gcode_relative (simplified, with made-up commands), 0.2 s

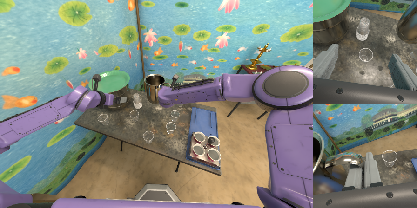R 661 -76 297, 88 -20 -44, -25 -97 -5, 7. L 535 237 322, 72 -16 -67, -21 -98 1, 94. Base. Head 2 47. Camera 131 3 717, 68 2 -73, 3 -100 0

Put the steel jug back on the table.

T1 G91 G1 X5.2 Y4.7 Z-36.9 A0.0 B0.2 C-2.1 S0.0
